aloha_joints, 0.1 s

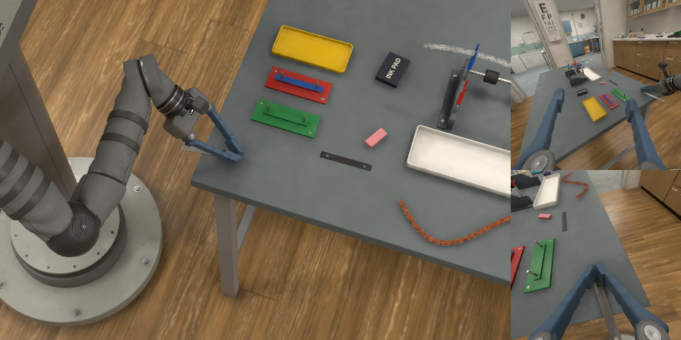R joints 46 18 -85 110 41 -125 -44, 525 -34 818, 75 -16 -64, -21 -98 0, 0. L joints -34 37 44 139 106 -56 145, 412 348 1051, 83 -50 -24, -55 -76 -33, 124. Camera 732 -810 2265, -10 46 -88, 98 22 1
[-0.595, 0.639, 0.768, 2.432, 1.849, -0.981, 2.524, 1.00, 0.810, 0.320, -1.480, 1.915, 0.720, -2.178, -0.763, 0.00]

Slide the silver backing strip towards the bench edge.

[-0.595, 0.639, 0.768, 2.433, 1.850, -0.981, 2.524, 1.00, 0.786, 0.311, -1.450, 1.973, 0.768, -2.279, -0.730, 0.19]
